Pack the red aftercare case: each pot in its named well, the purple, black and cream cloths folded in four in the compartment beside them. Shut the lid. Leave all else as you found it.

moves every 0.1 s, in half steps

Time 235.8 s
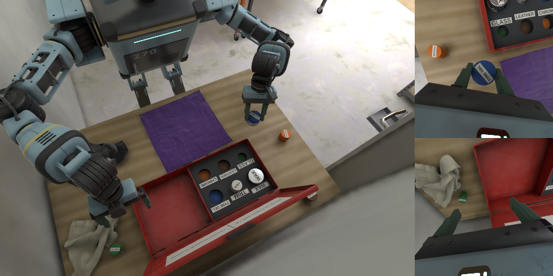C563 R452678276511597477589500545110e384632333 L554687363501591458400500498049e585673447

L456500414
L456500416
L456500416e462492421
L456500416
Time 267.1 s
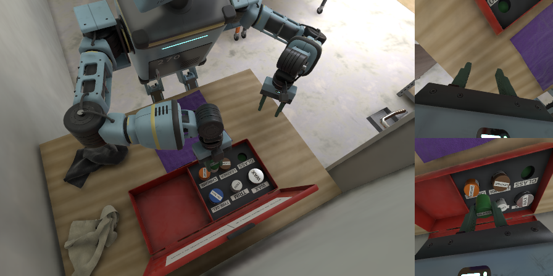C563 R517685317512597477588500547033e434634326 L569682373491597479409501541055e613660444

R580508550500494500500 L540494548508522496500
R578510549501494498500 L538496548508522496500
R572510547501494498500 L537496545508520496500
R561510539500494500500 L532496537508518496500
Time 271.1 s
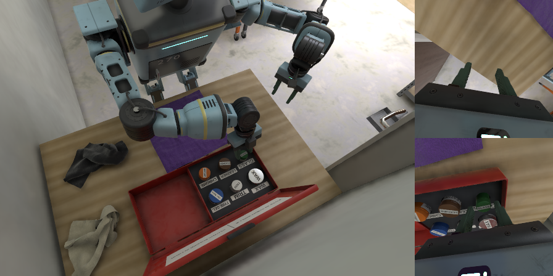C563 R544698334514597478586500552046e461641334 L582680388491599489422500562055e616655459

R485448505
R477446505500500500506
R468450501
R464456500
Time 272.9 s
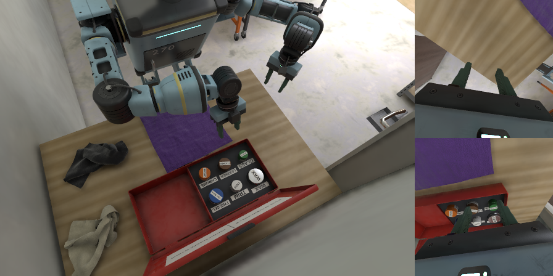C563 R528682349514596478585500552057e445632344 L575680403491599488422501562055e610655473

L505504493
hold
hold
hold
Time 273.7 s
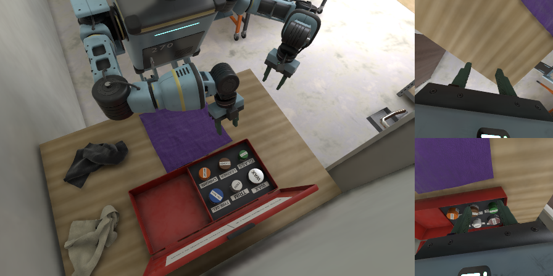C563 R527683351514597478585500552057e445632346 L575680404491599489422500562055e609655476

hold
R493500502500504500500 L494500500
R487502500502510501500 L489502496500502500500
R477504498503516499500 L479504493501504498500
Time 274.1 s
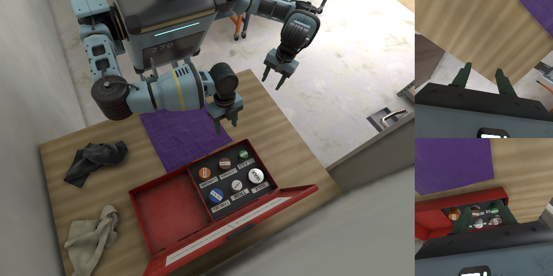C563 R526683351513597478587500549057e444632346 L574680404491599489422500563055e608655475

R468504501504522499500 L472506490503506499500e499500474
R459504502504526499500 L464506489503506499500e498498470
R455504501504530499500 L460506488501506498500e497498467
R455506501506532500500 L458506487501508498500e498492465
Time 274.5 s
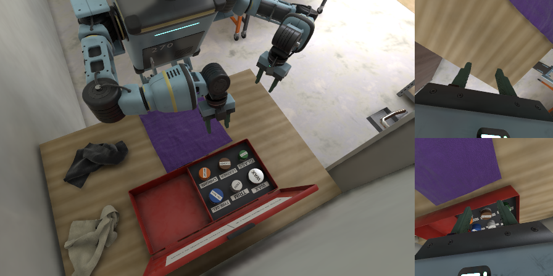C563 R518684351510597478595498531057e438633344 L566682402492599490425501566055e608655468

R454506503506534500500 L460506486503508499500e498492465
R453506502506534500500 L460506486503508499500
R453504502506532500500 L458506487501508498503e493500461
R454506503506532500500 L458508487501508498500e491498461
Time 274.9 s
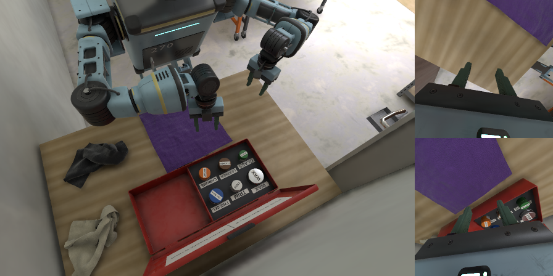C563 R507685352505598481600496506057e431634342 L557683399493599492429501571055e606654460

R454506503504532499500 L460506488503506499500e491494461
R455506501504532499500 L460508486503506499500e489494460
R453506502506532500500 L459508485501508498500e489492460
R453504502506532500500 L458508487501508498500e487496459
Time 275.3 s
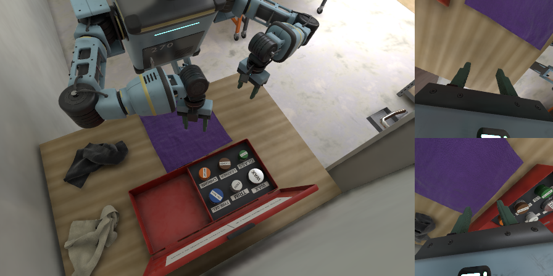C563 R497686353501599484598496481057e423635341 L548685396494600494433501574058e604653451

R454506503506532500503 L460506488503508499500e485500459
R454506503507532498500 L460506488503508499500e485492459
R454506503506532500500 L460506488503508499500e484482460
R454504503506532500500 L458506487501508498500e482488460
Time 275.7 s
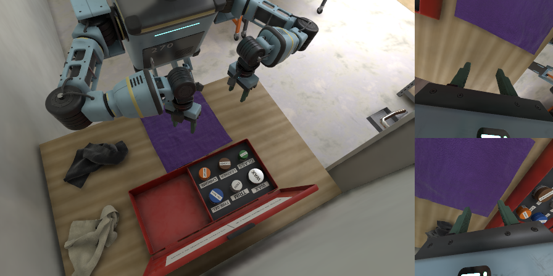C563 R487687354498599489591497458060e414637340 L539687394495600496438500578058e600651442

R454504503504532499500 L459506485501506498500e479498458
R455506501504532499500 L460508488503506499500
R457506502506532500500 L460508486503508499503
R458510504506532500500 L462512487501508498500
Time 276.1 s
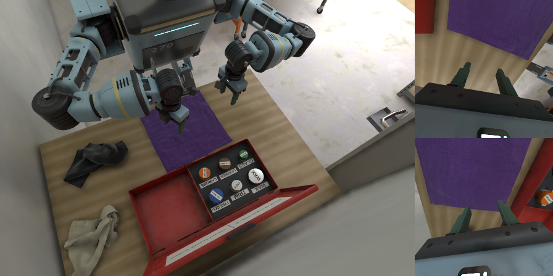C563 R477688355496600493577498437060e404638341 L530688391496600498442500581058e595651433

R459516502504532499500 L460518486501508498500
R457534502505532498500 L452534485503508499500
R454552503506530496500 L447550481503510497500
R461558503504526495500 L451558483501508496500
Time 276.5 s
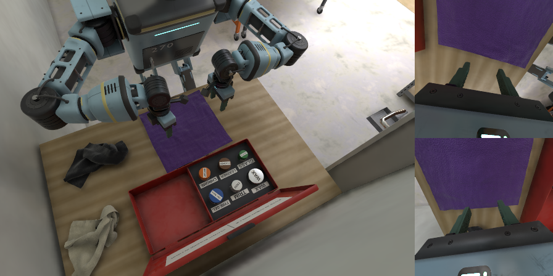C563 R468696356497600498560500420060e394643343 L520695387498600499447500585061e587655424

R470554502504522495500 L459554485501508498500
R480542503503514497500 L472542490501506498500
R487528502501510498500 L482528491
R493512502 L491514497500502500500
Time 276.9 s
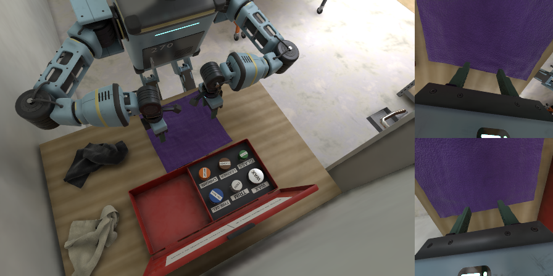C563 R462705357500600500549500413060e387648345 L513705385500600500451500587061e581660420

Re500494500
R500500500
hold
hold
hold
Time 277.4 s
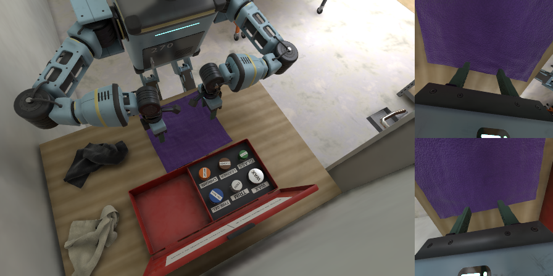C563 R462705357500600499549500413060e386647345 L512705385500600500451500587061e580661420

R501500498
hold
hold
hold
R500510500 L500510500
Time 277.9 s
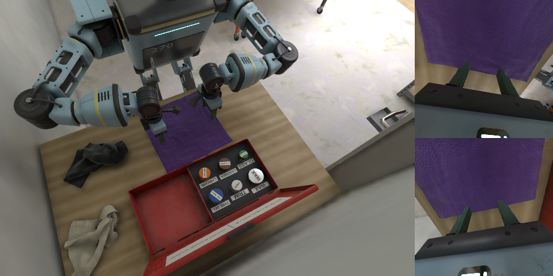C563 R462705356500600499549500413060e386647345 L512705385500600500451500587061e580661420

R497522501 L500520500
R497534503 L501528503
R497538503 L501532503
R497538501 L499532502e501510504
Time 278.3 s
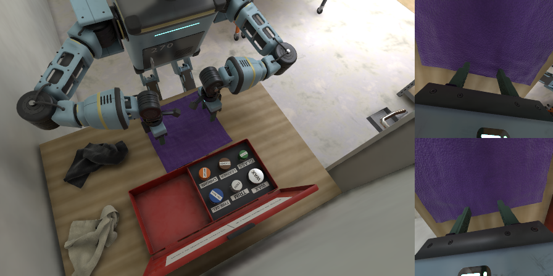C563 R462712357500600499549500413060e386651346 L513711385500600500451500587061e580664421

R497534501 L500528500
R497524501 L500520500
R497516501 L500514500
R500510500 L500510500
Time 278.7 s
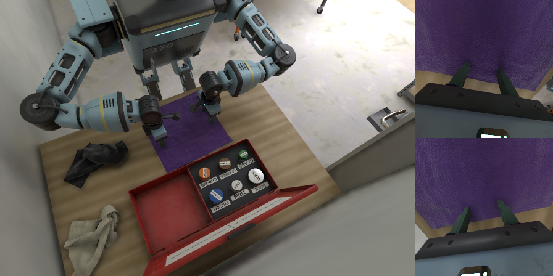C563 R461717357500600500549500413060e386653346 L512715385500600500451500587061e580665421

R500508500 L500510500
R500506500
L500504500500500500497
hold
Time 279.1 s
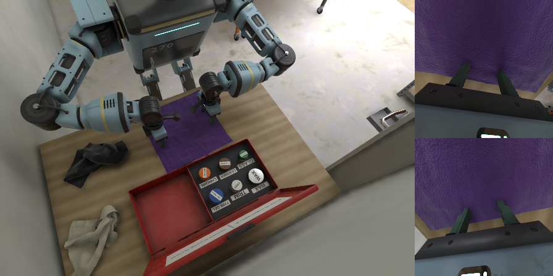C563 R461718357500600500549500413060e386654346 L513717385500600500451500587058e580666422

hold
hold
hold
R500504500500500500493 L499504502502500501494
hold
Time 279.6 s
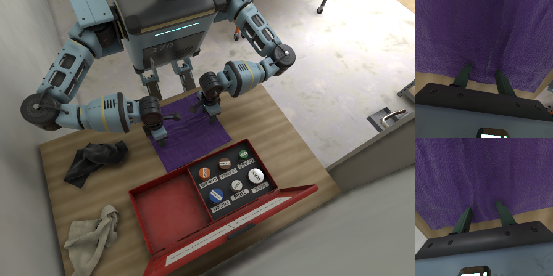C563 R461718357500600500549500413053e386654346 L513717385500600500451500587052e580666421

R501504498500500500497
hold
R501502498498500499494 L500502500500500500492
hold
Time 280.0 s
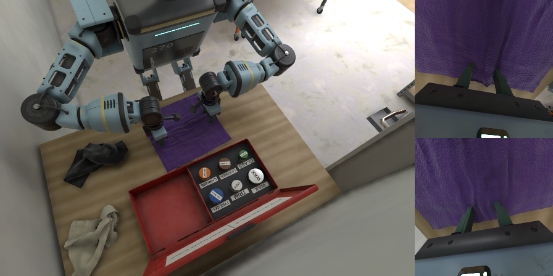C563 R461718357499600500549500413045e386654346 L513717385500600500451501587044e580666421

hold
hold
R500504500500500500492 L501502503502500501493
hold
L500502500
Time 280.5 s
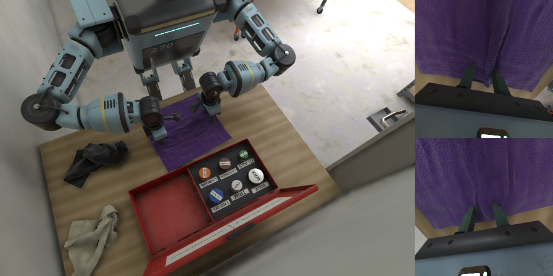C563 R461718357499600500549500413037e386654346 L513717385500600500451500587037e580666422

L500502500500500500500
R500502500501500498493 L500502500500500500492
hold
hold
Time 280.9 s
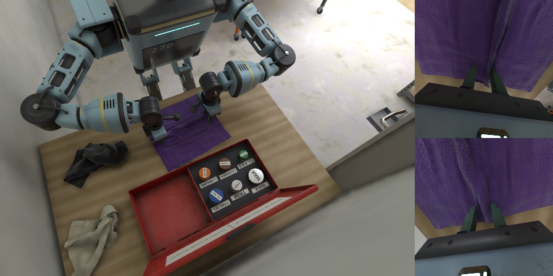C563 R461718357500600500549500413030e386654346 L513717385500600500451500587030e580666422

hold
R499502497500500500492 L500502500500500500492
hold
R500502500
hold
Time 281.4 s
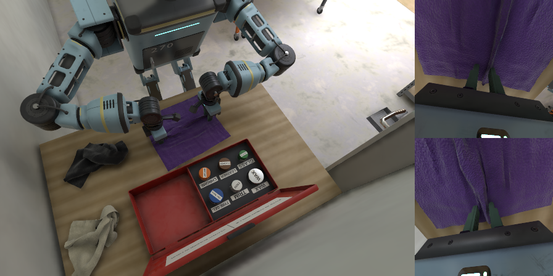C563 R461718357500600500549500413023e385654346 L513717385500600500451500587022e580666422

R500502500498500499492 L500502500500500500492
hold
hold
hold
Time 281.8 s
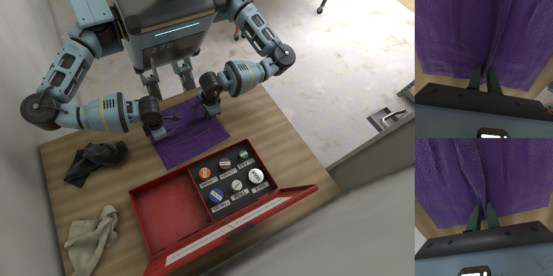C563 R461718357500600500549499413015e385654346 L513717385500600500451500587015e580666422

R498502499501500503494 L500502500502500501494
hold
R500502500500500500500 L500502500500500500500
hold
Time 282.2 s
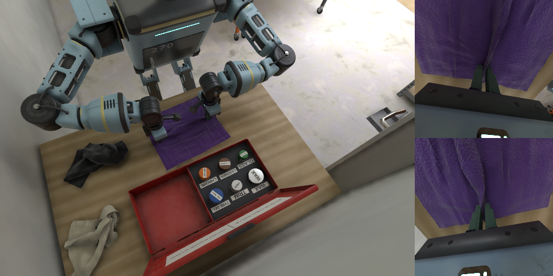C563 R461718357500600500549500413008e386654346 L512717385500600500451500587008e580666422

R500502500500500500495 L500502500500500500495
hold
hold
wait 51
R500492500 L502492501
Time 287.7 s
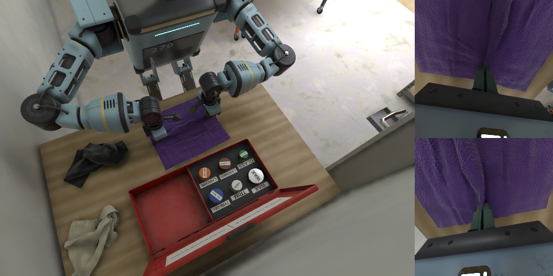C563 R461718357500600500549500413003e386654346 L512717385500600500451500587002e580666422

R500480500 L502480501
R500470500 L500470500
R499468502 L498468499
R497466503 L497466501
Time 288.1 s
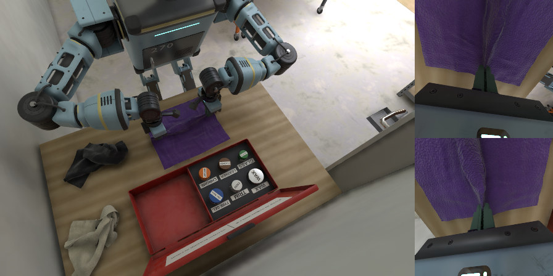C563 R461713357500600500549500413003e385651346 L512711385500600500451500587002e580663421

R496464505e494476498 L499464504
R495456509500502500500 L498456506500502500500
R493450513 L497448508500504500500
R493448514500502500500 L497448509e502452488
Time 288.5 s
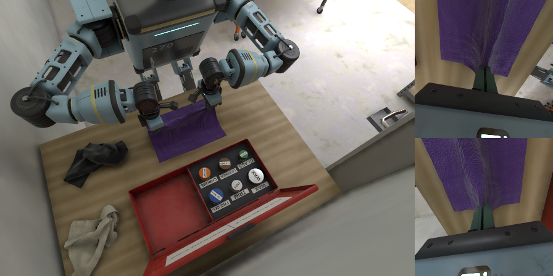C563 R460702360500600500548500412003e384646346 L512700387500600500453500588002e581659419

R493446514500504500500 L495446509500502500500e506440489
R493446514 L495446509500502500500e503450492
R493446514 L497444509500502500500e500460494
R493446514500502500500 L497446509502502501500e500454494
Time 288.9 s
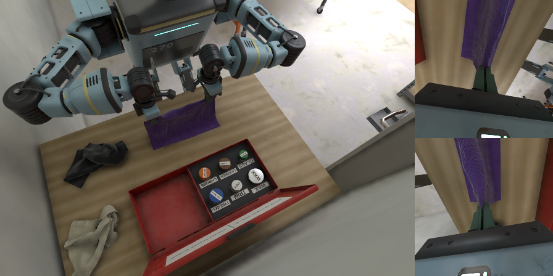C563 R458690363500600500546500411003e384641346 L511688389500600500454500589002e581647418

R491448514 L497450509502504501500e499444496
R492460510502502501500 L495458507e499456497
R495472507 L498472506e500476500
R499486504500502500500 L499486502
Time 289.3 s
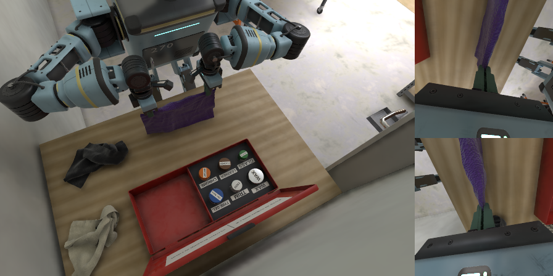C563 R457682365500600500545500411003e383636346 L510681391500600500455500590002e582638417

hold
hold
hold
hold
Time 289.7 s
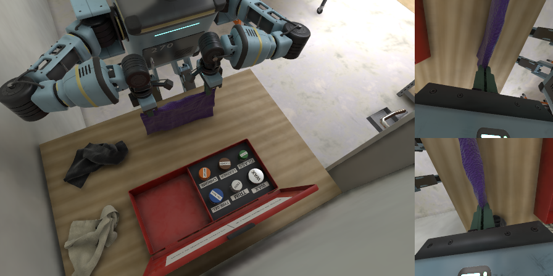C563 R457682365500600500545500410003e383636346 L510680391500600500455500589002e582638417

hold
hold
hold
hold
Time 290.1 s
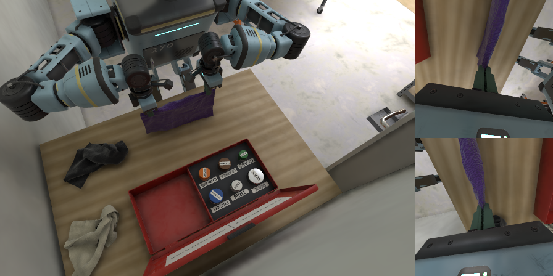C563 R457682365500600500545500411003e383636346 L510680391500600500455500589002e582638417

hold
hold
hold
hold
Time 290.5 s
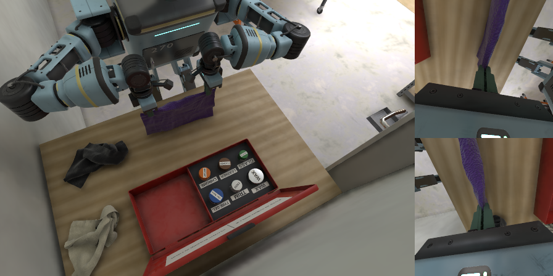C563 R457682365500600500545500411003e383636346 L510680391500600500455500589002e582638417

hold
hold
hold
hold
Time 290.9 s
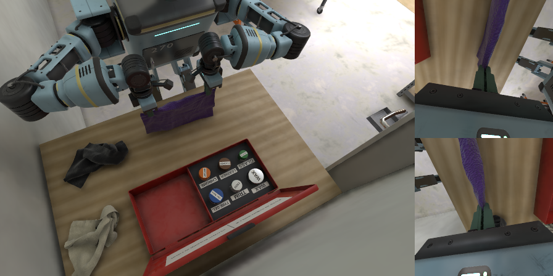C563 R457682365500600500545500411003e383636346 L510680391500600500455500589002e582638417

hold
hold
hold
hold
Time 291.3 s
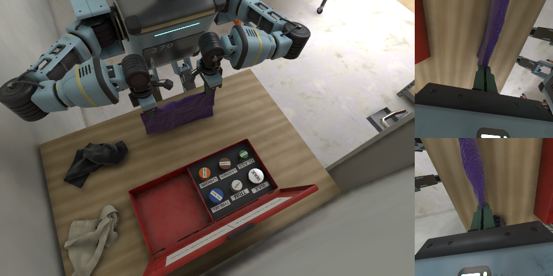C563 R457682365500600500545500411003e383636346 L510680391500600500455500589002e582638417

hold
hold
hold
hold
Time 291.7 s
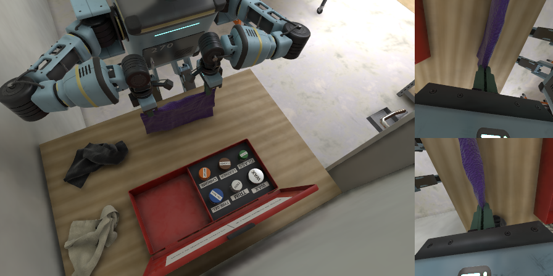C563 R457682365500600500545500411003e383636346 L510680391500600500455500589002e582638417

R506506489 L505506491
R512514479 L511516481
R518526468 L518528468
R520536461 L520536461
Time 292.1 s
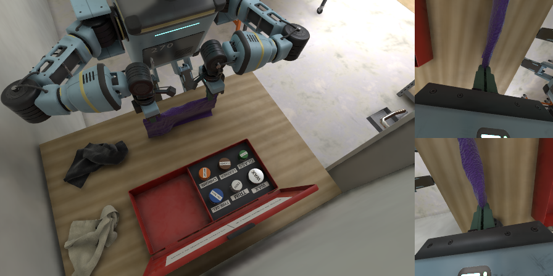C563 R460686360500600500545500410003e384638345 L513684385500600501455499589002e582640417

R521542459 L523542459
R521544459 L523546459
R524546457 L521546459498500499500
R524546457e518516496 L521546459
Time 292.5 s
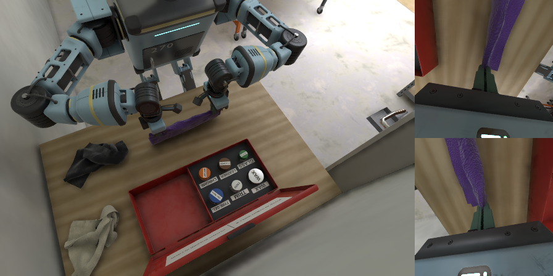C563 R464695351500600500545500411003e387643344 L517693377500600500455500589002e582646418

R521546459e518512496 L521546459
R521544459 L523546459
R523546459 L521546459
R523544459 L521544459
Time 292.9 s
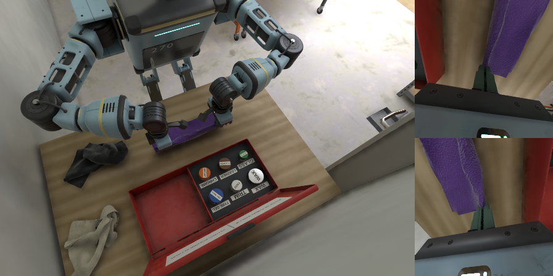C563 R469706341500600500545500411003e392647343 L522704367500600500455500589002e581651417

R521544459 L522544461
R520540461 L522540461
R520532462 L520532462
R518522466 L517524466e488502492
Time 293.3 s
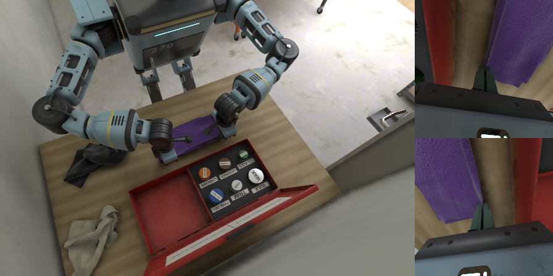C563 R473714332500600500545500411003e397651343 L526712358500600500455500589002e578655416

R516516472 L514518471
R512512477 L512512477
R507506487 L507508487
hold
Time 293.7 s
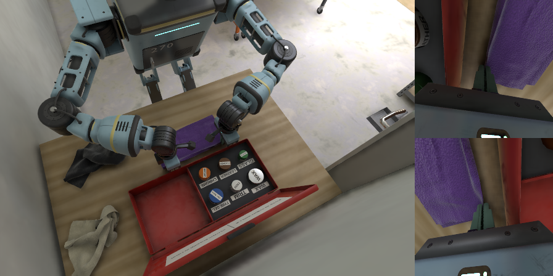C563 R475716328500600500545500411003e400652342 L528715354500600500455500589002e576655414

hold
R500500500
R501500498500500500517 L502498501500500500517
R501498496 L503498497
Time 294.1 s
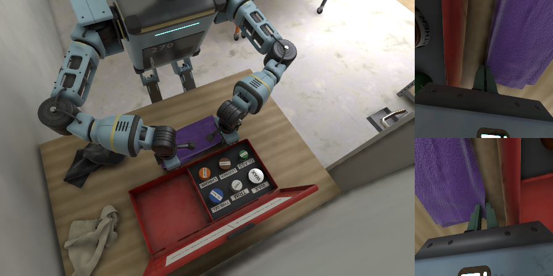C563 R475716328500600500545500411019e400652342 L529714354500600500455500589002e576655414

R501494496500500500512 L502494494500500500522
R501484496 L501484496
R501474498 L501474498
R503468503500498500500 L503470503
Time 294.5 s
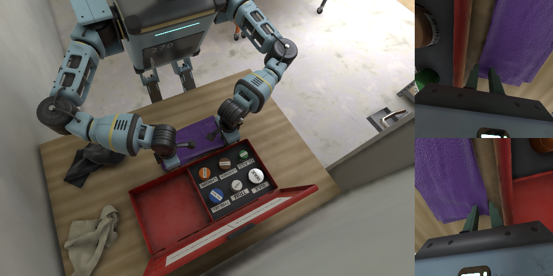C563 R476712328500600500545500411024e400650342 L529710353500600500455500589024e576653414

R506470508500494500503 L506470508500500500504
R507476511500486500500 L509478512
R506484513500476500503 L507486515
R507486515500470500500 L510488519
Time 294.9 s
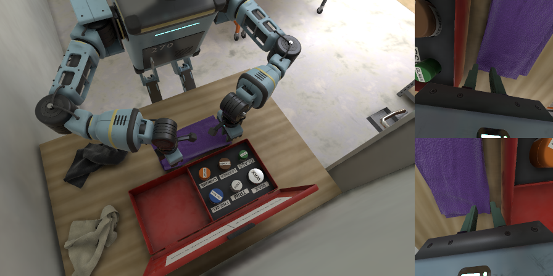C563 R477707330500600500557500418030e401648342 L531706356500600500455500590026e579651416

R510486519500468500503 L512488521
R512486519500466500500 L513490524
R513486522499466502503 L515490524500500500504
R513486522499466502500 L515488524
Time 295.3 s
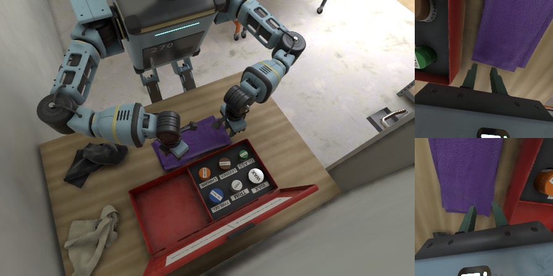C563 R480704334500600500576500435036e403647341 L534703361500600500455500590030e583650420

R512486521500466500503 L514490526
R512486521500466500500e507488498 L514490526
R512486521500466500503e511486498 L513490524
R512486521500466500500 L513488524e519488519
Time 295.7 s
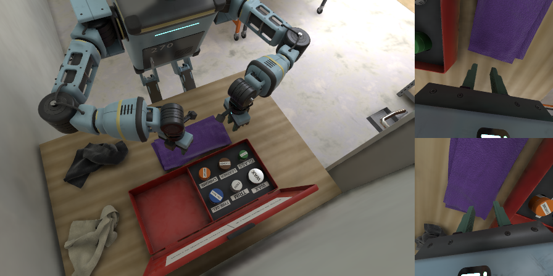C563 R483701339500600500590500457042e405645341 L537701367500600500456500590030e588649424

R512488521500466500503 L513488524502500501504
R512486521500466500500 L515488524
R512486521500466500503 L514492526
R512486521500466500500 L514490526
